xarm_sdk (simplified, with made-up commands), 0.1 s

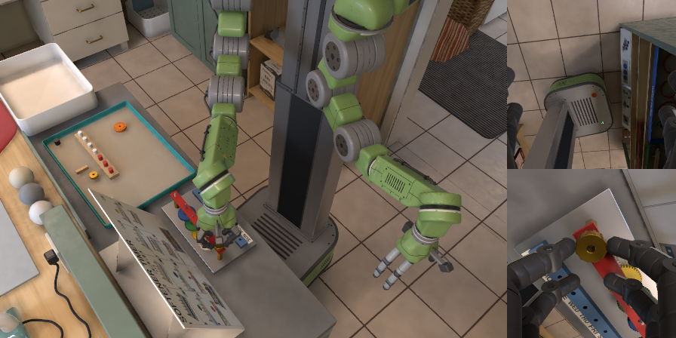R 496 148 89, 0 0 -100, 79 -61 0, 25, tips 19 -20 146, 18 21 146, -18 19 147, -18 -19 146. L 245 556 125, 0 0 -100, 96 -29 0, 126, tips 18 74 147, 18 -74 147, -18 -74 147, -18 74 147. Base. Camera 905 618 1135, -48 -42 -77, -68 73 2
right.set_servo_cartesian([495.9, 148.4, 88.7, 180.0, 0.2, 52.1])
right.set_gripper_position(168)
right.move_thumb(18.6, -20.3, 146.2)
right.move_index(18.4, 20.7, 146.2)
right.move_middle(-18.4, 18.8, 146.5)
right.move_ring(-18.4, -19.0, 146.5)
left.set_servo_cartesian([245.1, 555.6, 124.9, -179.8, 0.1, 73.2])
left.set_gripper_position(850)
left.move_thumb(18.4, 74.0, 146.6)
left.move_index(18.4, -74.1, 146.5)
left.move_middle(-18.4, -74.1, 146.5)
left.move_ring(-18.4, 74.1, 146.5)
base.move(0.0, 0.0, 0.0)

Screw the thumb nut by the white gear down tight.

right.set_servo_cartesian([491.7, 154.3, 88.9, 180.0, 0.3, 28.1])
right.set_gripper_position(120)
right.move_thumb(18.6, -17.0, 146.1)
right.move_index(18.4, 17.4, 146.1)
right.move_middle(-18.4, 16.6, 146.5)
right.move_ring(-18.4, -16.7, 146.5)
left.set_servo_cartesian([245.2, 555.7, 124.9, -179.8, 0.1, 73.2])
